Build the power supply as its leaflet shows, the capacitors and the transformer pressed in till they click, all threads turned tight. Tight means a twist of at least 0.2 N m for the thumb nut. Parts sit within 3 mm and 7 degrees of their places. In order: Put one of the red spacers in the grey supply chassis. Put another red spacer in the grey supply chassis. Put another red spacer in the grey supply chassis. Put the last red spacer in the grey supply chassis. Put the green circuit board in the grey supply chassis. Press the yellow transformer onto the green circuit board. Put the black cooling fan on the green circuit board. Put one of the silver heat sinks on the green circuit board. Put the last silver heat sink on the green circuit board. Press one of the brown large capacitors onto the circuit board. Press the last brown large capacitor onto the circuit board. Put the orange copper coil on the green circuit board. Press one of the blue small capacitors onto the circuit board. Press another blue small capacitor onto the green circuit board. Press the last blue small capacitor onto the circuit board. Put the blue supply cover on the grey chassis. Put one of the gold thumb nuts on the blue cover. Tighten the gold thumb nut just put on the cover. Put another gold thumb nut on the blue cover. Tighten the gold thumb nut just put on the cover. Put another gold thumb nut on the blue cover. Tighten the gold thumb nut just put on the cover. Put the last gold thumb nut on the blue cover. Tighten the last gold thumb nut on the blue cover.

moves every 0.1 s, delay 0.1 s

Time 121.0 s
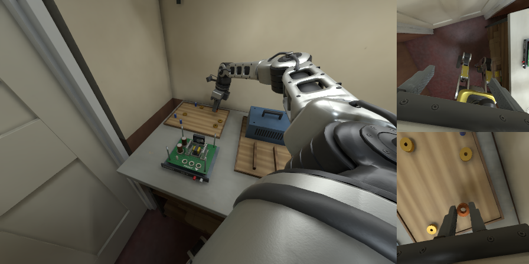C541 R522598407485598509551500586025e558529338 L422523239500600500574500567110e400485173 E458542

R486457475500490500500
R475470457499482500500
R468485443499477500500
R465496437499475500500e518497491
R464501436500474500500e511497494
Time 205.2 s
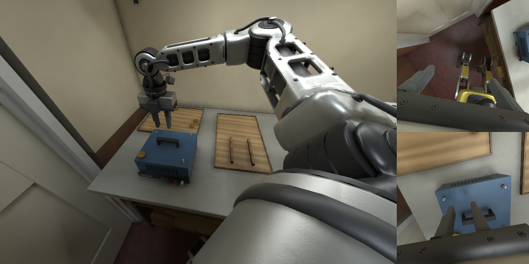C541 R468579347500600500600500493032e539514339 L422523239500600500574500567110e401485173 E458542

R528516547500457500500
R528516547501457500500e510510501
R528516547501457500500e506509501
R528517547500457500500e503511501
R529518547500457500500
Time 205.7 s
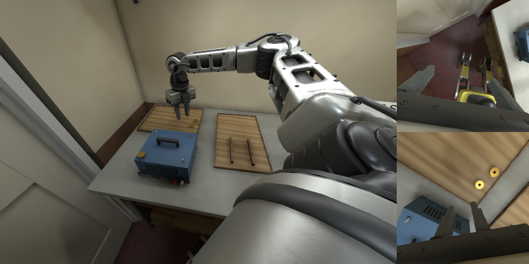C541 R481586370500600500581500559032e546521340 L422523239500600500574500568110e401485173 E458542

R527519544500459500500
R519524532501470500500
R509528518501482500500
R503523507
R500515502
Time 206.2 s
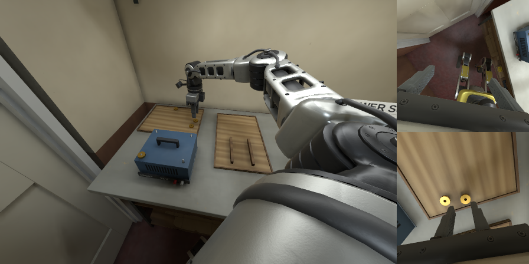C541 R495599391501600500526500597032e544529341 L422523239500600500574500567110e401485173 E458542

R500507500
hold
hold
hold
R500508501
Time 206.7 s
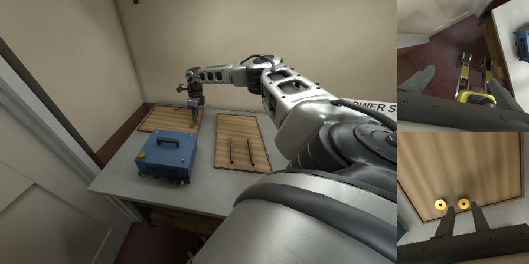C541 R495603392501600500524500597032e543531341 L422523239500600500574500567110e401485173 E458542

R500515502500499500500
R500515502
R499509501
R499504500
R500501500
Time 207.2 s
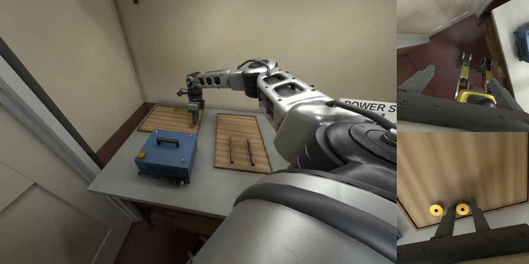C541 R495609392501600500523500597032e541533341 L422523239500600500574500567110e401485173 E458542

hold
R500500500500500500468
hold
R500500500
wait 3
R500497500
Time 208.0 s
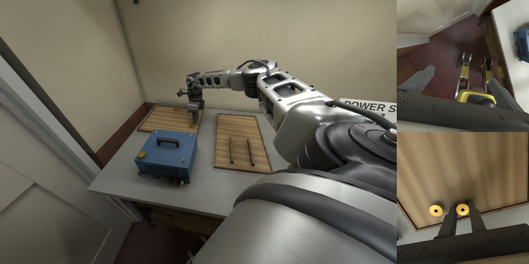C541 R495609392501600500523500597024e541533341 L422523239500600500574500567110e401485173 E458542

R500493500
R500479500
R500465499500499500500
R500453496500495500500
R499450492500489500500
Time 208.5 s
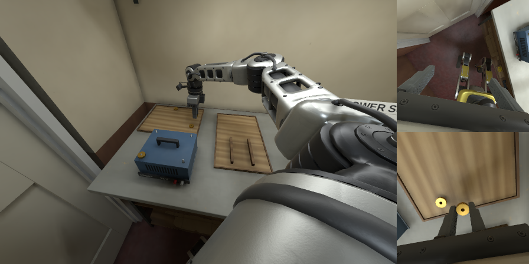C541 R495598392501600500522500598024e543530341 L422523239500600500574500567110e401485173 E458542

R498460483500476500500e513480498
R497474474499464500500
R497487470499458499500
R497495470499458500500
R497499470500458500500
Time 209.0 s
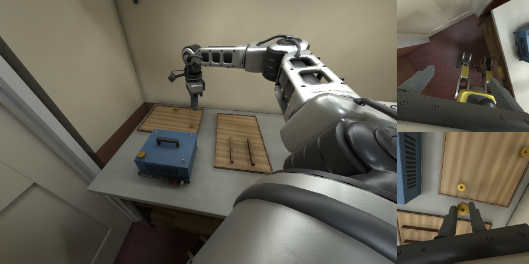C541 R494582381501600501466500594024e551521339 L422523239500600500574500567110e401485173 E458542

R497500470500458500500
R497500471499458500500
R497500471499458500500e510498497
R497500470499458500500
R497500470500458500500
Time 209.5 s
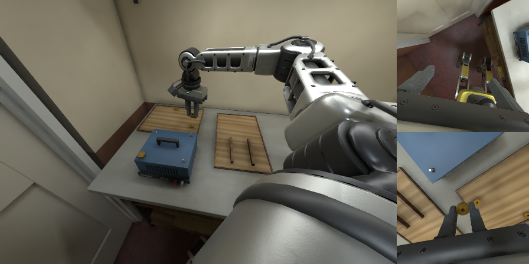C541 R492582365500600501410500543024e559522337 L422523239500600500574500567110e401485173 E458542

R497501470500458500500
R497500471499459500500
R497499473499462500500
R497500477500467500500
R498501484500477500500e499498500
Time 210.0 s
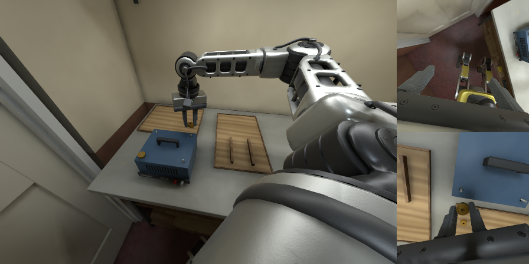C541 R491582349499600501404500471024e562522337 L422523239500600500574500567110e401485173 E458542

R499500490499486500500e498497500
hold
R500500499500498500500
hold
hold
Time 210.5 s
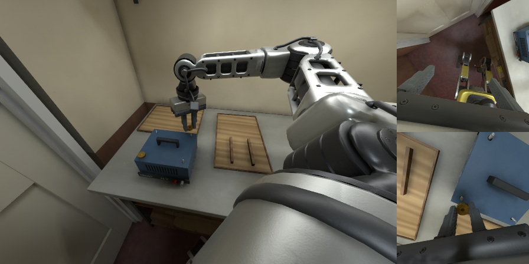C541 R490582346500600500412500453024e562522336 L422523239500600500574500567110e401485173 E458542

R501501499
R501502497
R502503496
R502504496
R502504497
R502504497
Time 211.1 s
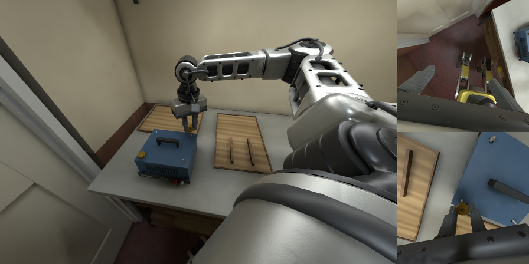C541 R491583344500600500412500453024e563522336 L422523239500600500574500567110e401485173 E458542

R501505498
R501505499
R500505500
R500506500
R500506500
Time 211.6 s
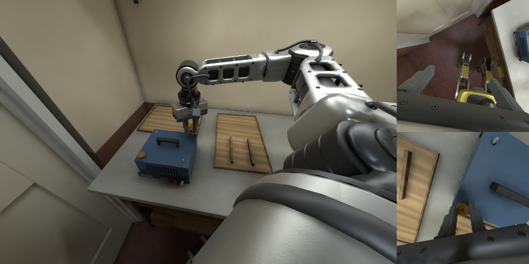C541 R491586343500600500412500453024e563523336 L422523239500600500574500567110e401485173 E458542

R500506500
R500505500
R500503500
hold
hold
R500502500500523500500
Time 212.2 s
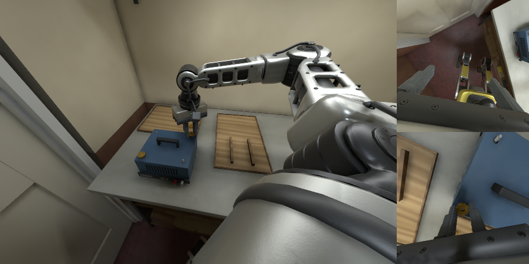C541 R491588343500600500412500453024e563524336 L422523239500600500574500567110e401485173 E458542

R501502500500547499500
R501502500500558499500e500497500
R500502500500559500500
R500502500500558500500
R500502500500558500500
